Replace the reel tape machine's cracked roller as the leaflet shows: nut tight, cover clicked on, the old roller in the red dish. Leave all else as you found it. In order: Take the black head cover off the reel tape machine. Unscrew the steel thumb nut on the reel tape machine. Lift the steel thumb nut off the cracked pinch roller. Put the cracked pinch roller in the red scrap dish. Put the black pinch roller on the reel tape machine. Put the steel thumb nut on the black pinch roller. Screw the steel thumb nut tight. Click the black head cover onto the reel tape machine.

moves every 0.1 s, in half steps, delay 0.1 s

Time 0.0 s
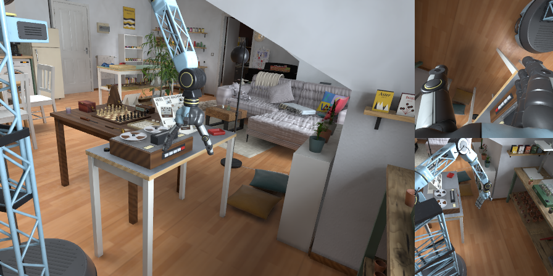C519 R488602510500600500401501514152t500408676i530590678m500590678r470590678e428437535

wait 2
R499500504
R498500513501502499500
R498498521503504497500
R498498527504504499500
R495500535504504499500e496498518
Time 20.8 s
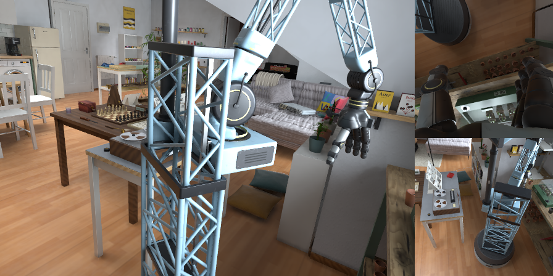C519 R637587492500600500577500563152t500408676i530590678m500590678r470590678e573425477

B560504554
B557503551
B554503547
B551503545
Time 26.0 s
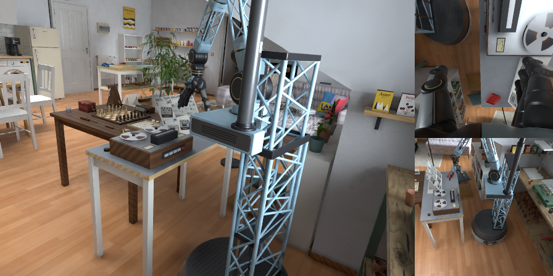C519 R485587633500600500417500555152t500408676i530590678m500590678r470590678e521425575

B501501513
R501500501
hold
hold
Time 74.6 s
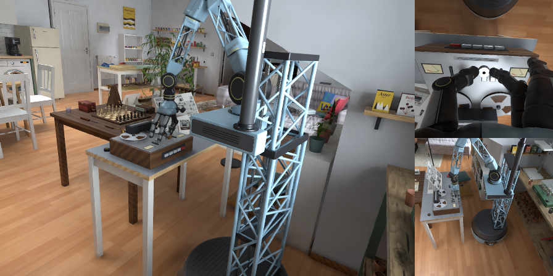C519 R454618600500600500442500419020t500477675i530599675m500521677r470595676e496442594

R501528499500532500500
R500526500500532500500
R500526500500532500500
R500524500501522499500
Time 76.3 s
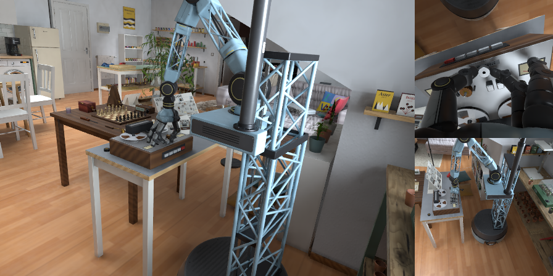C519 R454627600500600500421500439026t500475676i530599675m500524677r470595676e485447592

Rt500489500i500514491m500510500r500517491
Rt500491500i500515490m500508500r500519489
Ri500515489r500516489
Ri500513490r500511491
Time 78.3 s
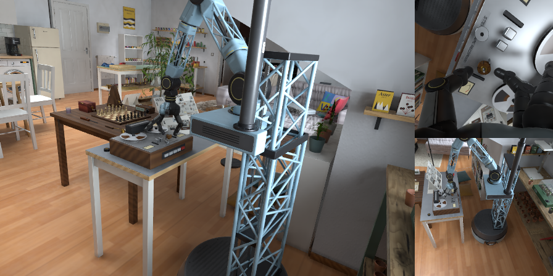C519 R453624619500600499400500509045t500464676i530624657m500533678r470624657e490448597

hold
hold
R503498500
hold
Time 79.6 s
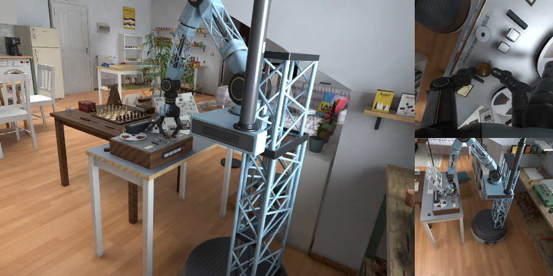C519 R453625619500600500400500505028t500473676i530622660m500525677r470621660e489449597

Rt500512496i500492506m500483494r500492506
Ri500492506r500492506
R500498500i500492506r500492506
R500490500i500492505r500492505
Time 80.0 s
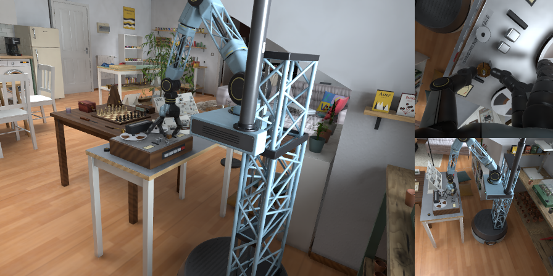C519 R453625619500600500400500505027t500474675i530612667m500524677r470612667e489449597

R500480500i500492505r500492505
R500474500i500492505r500492505
R503470503i500492505r500492505
R512468519500510500500
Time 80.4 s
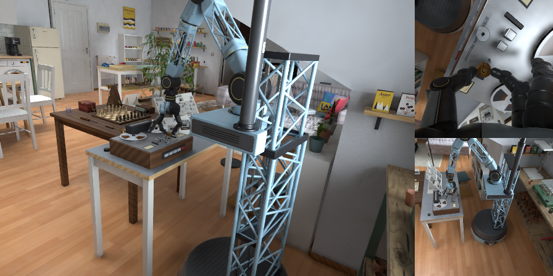C519 R453620619500600500400500505027t500474675i530603673m500524677r470603673e493445595

R524472538500520500500
R536484557500528500500
R543494570500532500500
R546500573500534500500
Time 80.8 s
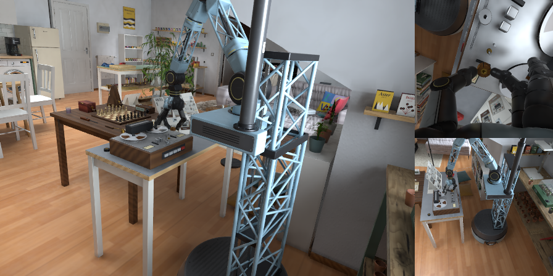C519 R460616631500600500403500524027t500474675i530600675m500524677r470599675e500443598

R546502573500534500500
R546504573500534500500
R547506574500534500500
R546508573501534499500
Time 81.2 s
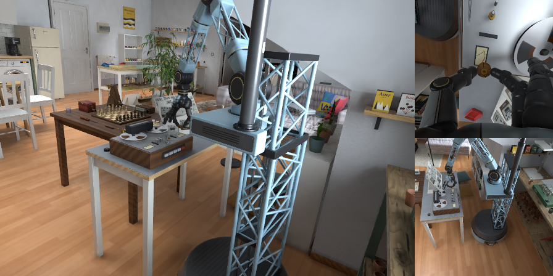C519 R470617647500600500413500549027t500474675i530600675m500524677r470599675e505446605

R544508571501534499500
R544510571500534500500
R546512573500534500500e525522537
R547512574501534499500
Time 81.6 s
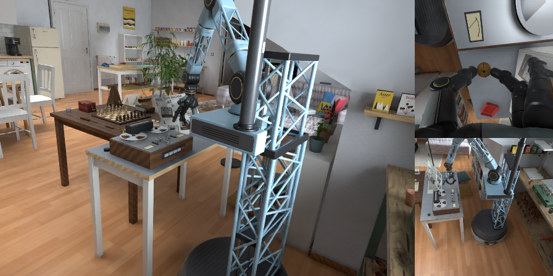C519 R480619663500600499428500570027t500474675i530600675m500524677r470599675e509450613

R546512570501534499500
R543514570501534501500
R546516573501536501500
R546518573500534500500
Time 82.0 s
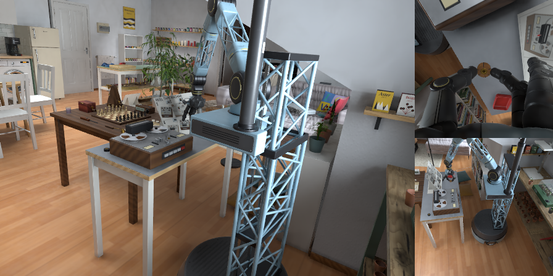C519 R490622679500600500450500586027t500474675i530600675m500524677r470599675e513456621

R543518570501534499500
R544520568503534500500
R544522568503534500500
R546524570500534500500
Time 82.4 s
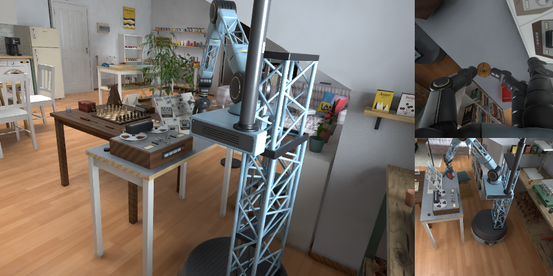C519 R500627694500600500474500597027t500474675i530600675m500524677r470599675e515464628

R543524570500534500500
R543526570503534500500
R542528568503534500500
R543528567501534499500
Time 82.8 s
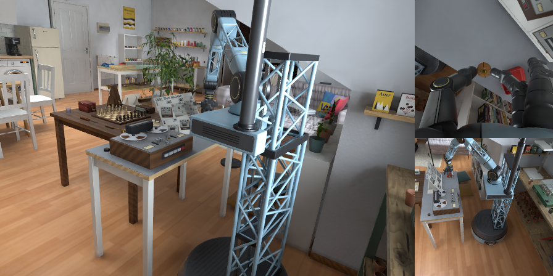C519 R509632710500600499500501600027t500474675i530600675m500524677r470599675e517475637

R544528568501534499500
R544526568503534500500
R543526567501534501500
R542524566501534501500
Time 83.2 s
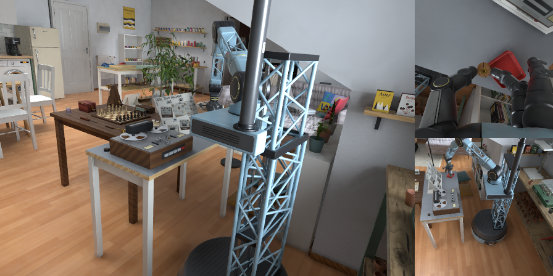C519 R517638723500600499523501597027t500474675i530600675m500524677r470599675e518484642

R539522563503530500500
R532516553503524500500
R525512537501518499500
R512506519501510499500
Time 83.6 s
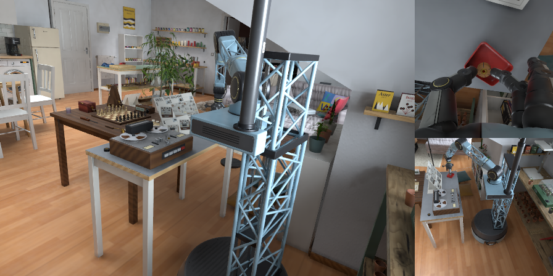C519 R526642736500600499545501590027t500474675i530600675m500524677r470599675e521498650

hold
hold
hold
hold
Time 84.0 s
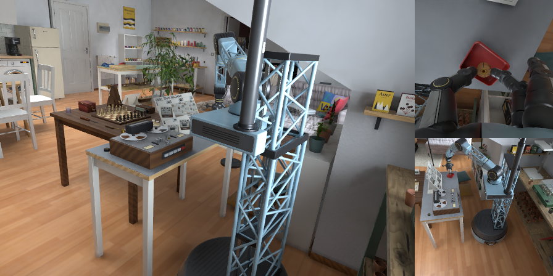C519 R526643737500600500546500589027t500474675i530600675m500524677r470599675e521498650

hold
R504516499
R507534499
R507540499
R503532500
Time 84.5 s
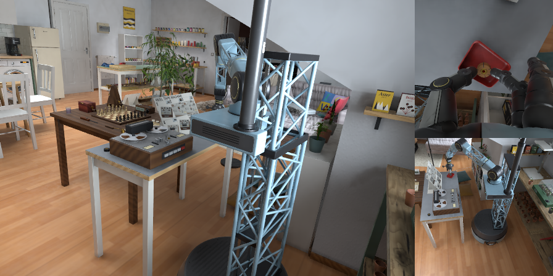C519 R527647737501600500546500589027t500474675i530600675m500524677r470599675e522502651

R501516499
hold
R500500500
hold
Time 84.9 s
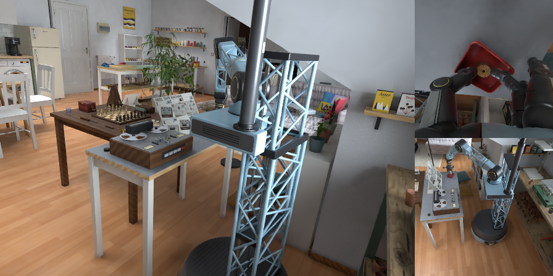C519 R527651737500600500546500589027t500474675i530600675m500524677r470599675e522504652

Rt500508497m500488496
Rt500503499m500496499
Rt500499500m500501500
hold
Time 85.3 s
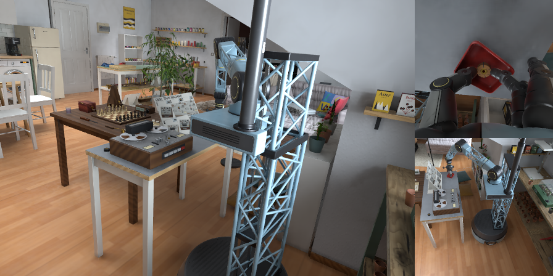C519 R527651737500600500546500589028t500473675i530600675m500525677r470599675e522504652

Rt500499500
Rt500499500m500500499
Rt500497500m500502500
Rt500492500i500508495m500507500r500508495
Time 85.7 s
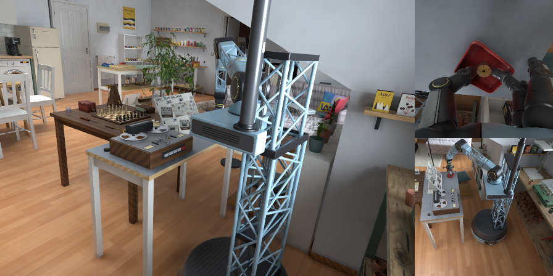C519 R527651737500600500546500589032t500471676i530600675m500527677r470599675e522504652

Ri500514491m500507500r500514491
Ri500519487m500505500r500519487
Rt500498500i500515489r500515489
Ri500512491m500501501r500512490
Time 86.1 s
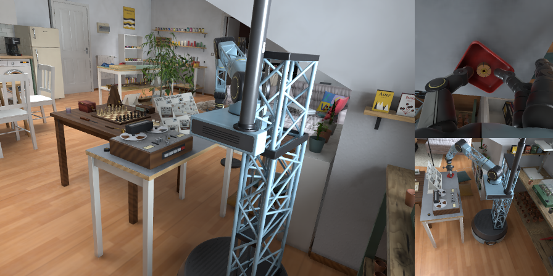C519 R527651737500600500546500589045t500464676i530617664m500533677r470616664e522504652

R499494499i500507494r500508494
R497472497i500505496r500505496
R494448491r500503498
R481436469i500503497
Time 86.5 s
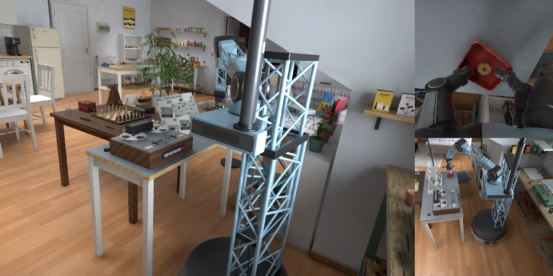C519 R526645736500600500546499589046t500464676i530623659m500534678r470623658e522499650

R463436444499498501500i500502498r500502498
R449440430
R444446426499496499500i500503497
R440450427i500503497r500502498
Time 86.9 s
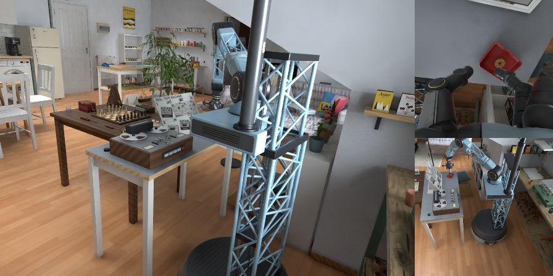C519 R517632722500600501544499590046t500464676i530623659m500534678r470623659e516481640

R439452426497498500500
R437454427499498501500
R434458427497496500500
R432460427
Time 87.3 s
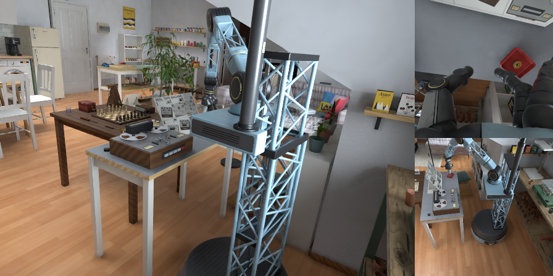C519 R503622706500600501542499591046t500464676i530622659m500534678r470623659e508467628

R432460430499498499500
R430460431500498500500
R426462433497496500500
R424466434497496500500
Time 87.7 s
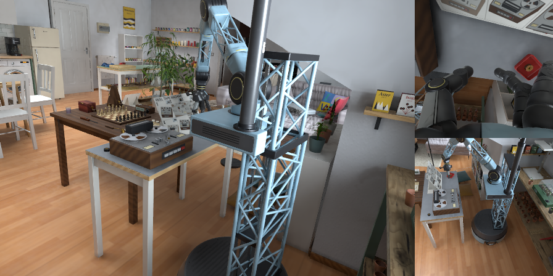C519 R488613691500600501540499592046t500464676i530622659m500534678r470623659e500457616

R423468435
R420468435500498500500
R417468438500496500500
R417472441497496500500
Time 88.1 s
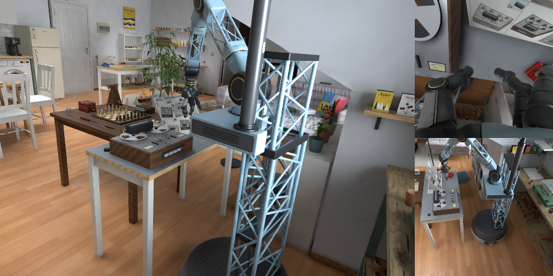C519 R471607676500600501538499592046t500464676i530622659m500534678r470623659e493450603

R414474444
R413476445499498499500
R410478448500496500500
R409482449
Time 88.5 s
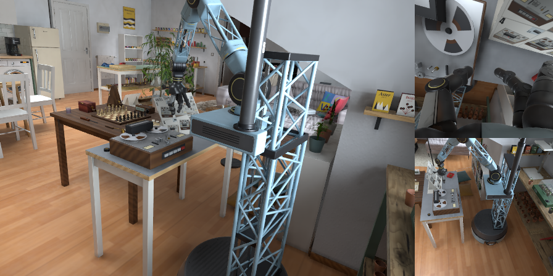C519 R452601664500600501536499593046t500464676i530622659m500534678r470623659e486448592

R407486451499498501500
R404490453500496500500
R403494458500496500500
R402500459
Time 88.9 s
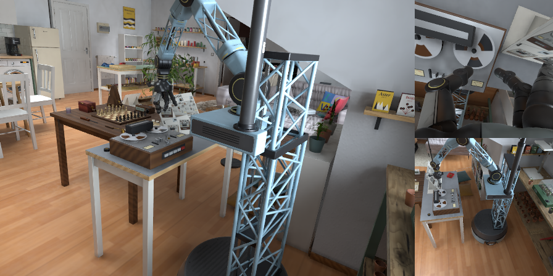C519 R431599654500600500534499594046t500464676i530622659m500534678r470623659e477449585

R400504463499498501500
R401510465499496501500
R401514468
R401524470500498500500
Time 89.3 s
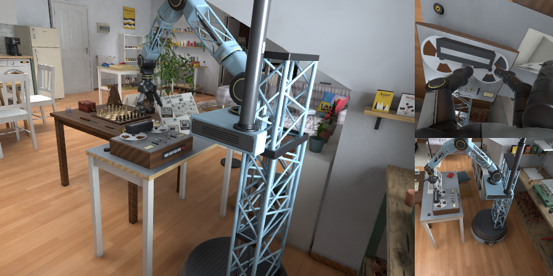C519 R409601646500600500533500594046t500464676i530622659m500534678r470623659e467456580

R401530473501496501500
R407540473
R411546472501498501500
R416554471500498500500
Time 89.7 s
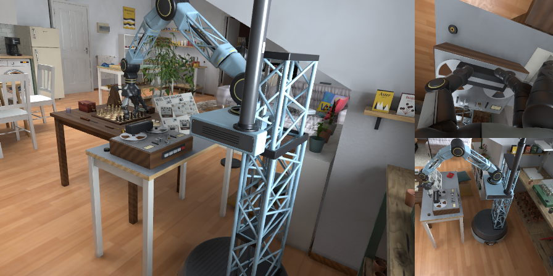C519 R388609639501600500531500595046t500464676i530622659m500534678r470623659e454468578

R421562468499496501500
R431570467500496503500
R440574461
R447578454501498501500
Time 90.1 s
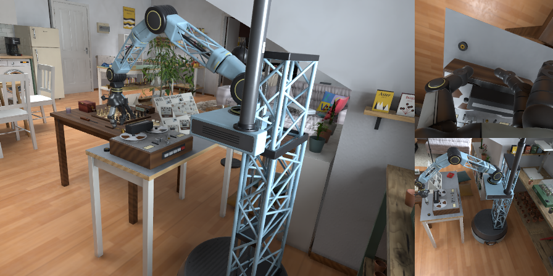C519 R373624631501600499529500596046t500464676i530622659m500534678r470623659e444483577

R457580450501496501500
R468574447
R478566449
R486552457500498503500
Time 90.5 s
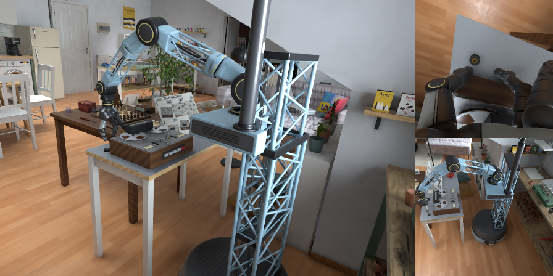C519 R365640620501600500527500596046t500464676i530622659m500534678r470623659e436494572

R492536472
R497518483
hold
R500498500
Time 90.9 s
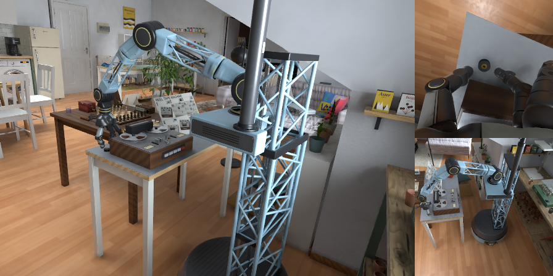C519 R364645616500600500526500597046t500464676i530622659m500534678r470623659e435497571

hold
hold
hold
R501514501
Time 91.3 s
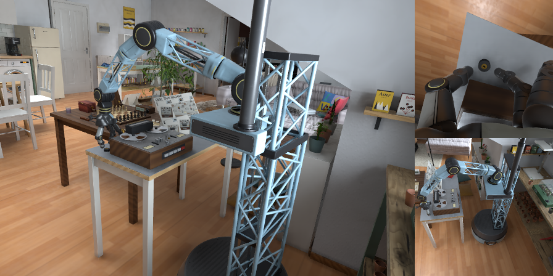C519 R364645616500600500526500597046t500464676i530622659m500534678r470623659e435497571

R501528504
R501532504
R501526501
R501514499
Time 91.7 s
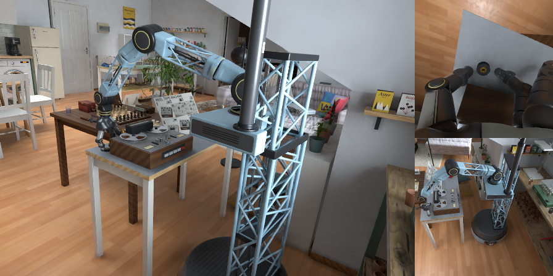C519 R364651616500600500526500597046t500464676i530622659m500534678r470623659e433501572

R500504500
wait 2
Rt500503500i500502498m500496500r500502498
R500500500500498500500t500506500m500493500
R500500500500496500500t500510500m500490500
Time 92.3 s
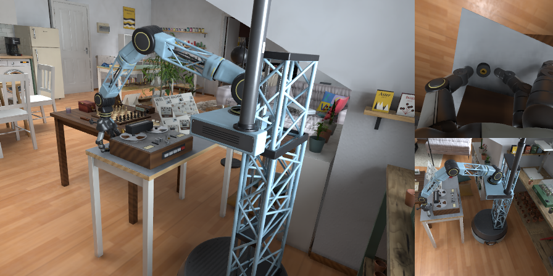C519 R364652616500600500526500597041t500466676i530622660m500531678r470622659e433501572

R500500500500496500500t500511500i500503497m500489500
Rt500502500i500503497m500496499
R500500500500498500500t500505499i500501499m500491497r500500499
Rt500509497i500497502m500484494r500496503
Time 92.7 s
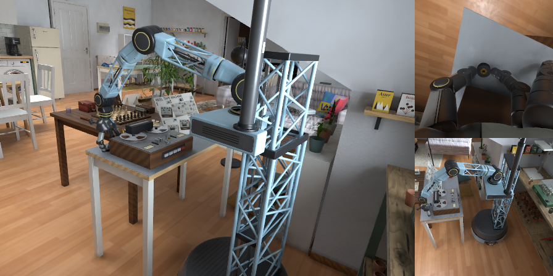C519 R364652616500600500523500597029t500472676i530620661m500525678r470621660e433502572

Rt500511496i500494505m500483494r500493506
Rt500512496i500493506m500483494r500493505
Ri500495504r500495503
R501496501500498500500i500495503r500496503
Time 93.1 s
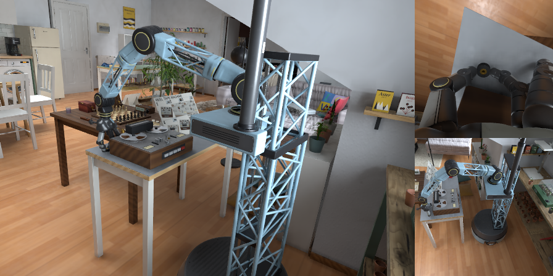C519 R364652616500600500523500597026t500473675i530612667m500523678r470611668e433502572

R501472501500494500500i500496503r500493504
R500444503500488500500i500496502r500493505
R500424508500478500500i500496503r500496502
R504418513500470500500i500499501r500497502
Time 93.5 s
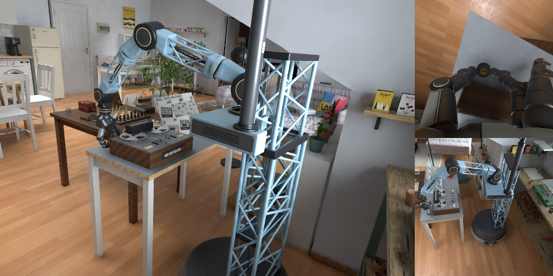C519 R364641617500600500513500599026t500473675i530605672m500523678r470606672e436494573

R508414517500466500500r500502499
R514414520500464500500
R524418522499464499500
R532422519499466499500
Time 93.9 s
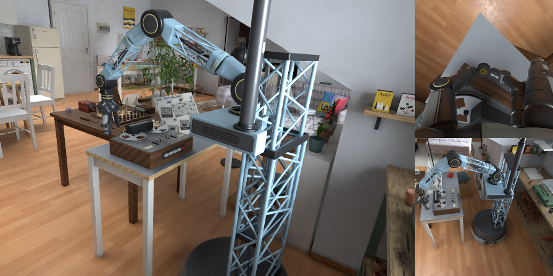C519 R367623621499600500486500599026t500473675i530606672m500523678r470605672e444481576

R544428516500466497500
R555434513500466497500
R566446508499466499500
R575454505500466500500
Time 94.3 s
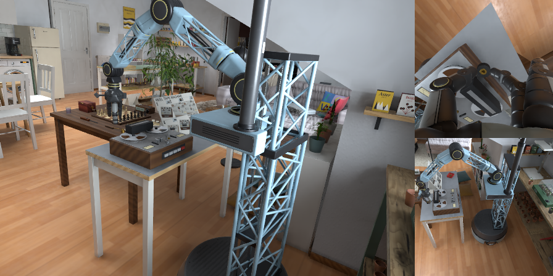C519 R379609624500600500461500592026t500473675i530606672m500523678r470606672e455466578

R581466500499464499500
R585476495499464499500
R586486494499466499500
R586490491499466499500
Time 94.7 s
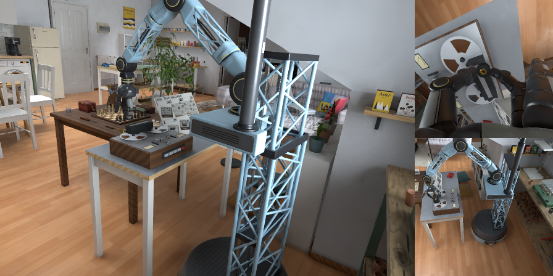C519 R397603624499600500438499578026t500473675i530606672m500523678r470606672e468454580

R586498488499466499500
R588504487499466499500
R588508487499466499500
R586512488499466499500
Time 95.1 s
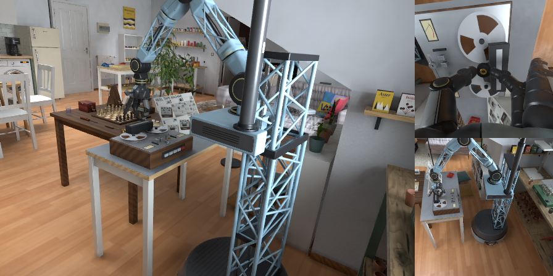C519 R416604621499600500419500559026t500473675i530606672m500523678r470606672e480446582

R586516488501466499500
R585520487500466500500
R582524487499466499500
R582528493499466499500
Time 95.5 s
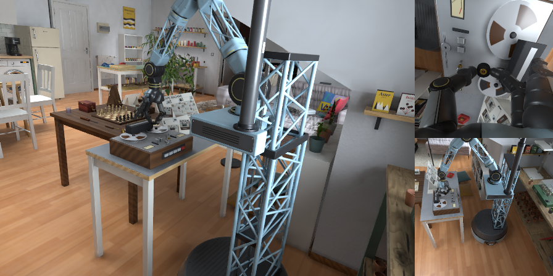C519 R435608619500600500406499535026t500473675i530606672m500523678r470606672e489442586

R578532494499466499500
R572532497500468500500
R557530501500476500500
R540524503499482499500
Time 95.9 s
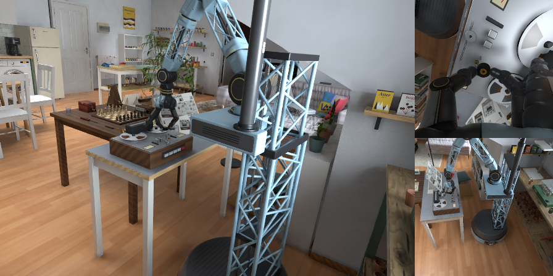C519 R450615618499600500401499513026t500473675i530606672m500523678r470606672e494442592

R521514502
hold
R500500500501500499500
hold
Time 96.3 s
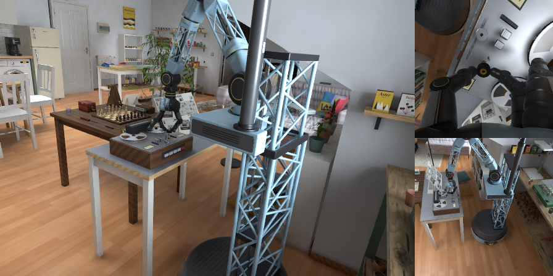C519 R453617619500600500400500508026t500473675i530606672m500523678r470606672e494443593

hold
hold
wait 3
R501502501
R500506503
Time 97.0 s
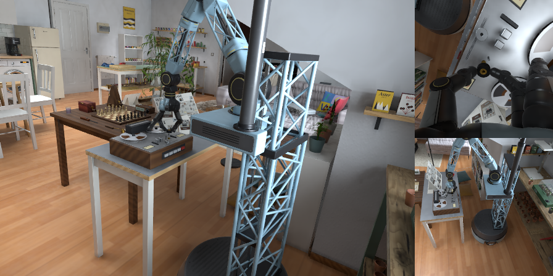C519 R453617619500600500400500508026t500473675i530606672m500523678r470606672e494443593

R499508501
R500508500
R501510499
R501510499
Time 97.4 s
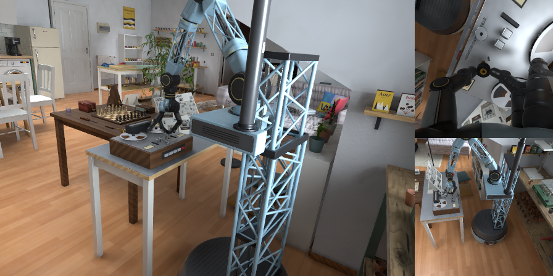C519 R453619619501600500400501508026t500473675i530606672m500523677r470606672e492445594

R500510500
R500510500
R500510500
R500510500
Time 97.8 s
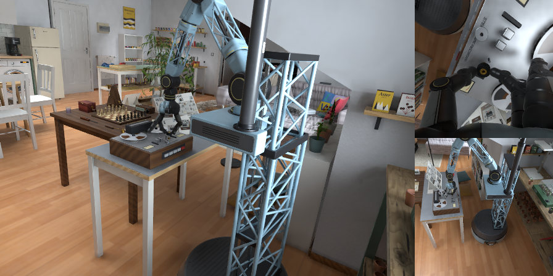C519 R453621619501600500400501508026t500473675i530606672m500523677r470606672e491446595

R500510500
R500510500
R500508500
R500506500
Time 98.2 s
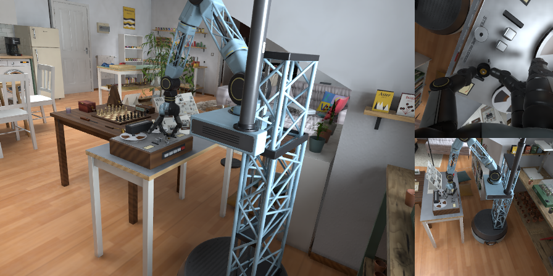C519 R453624619501600500400501508026t500473675i530606672m500523677r470606672e489448596

R500506500t500512496m500484495
R500506500
R500504500
R500504500
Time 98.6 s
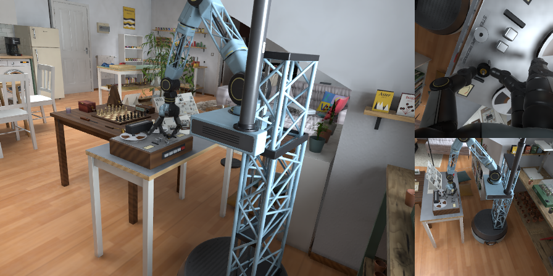C519 R453625619501600500400501508026t500473675i530606672m500523678r470606672e489448596

hold
R500500500
hold
hold
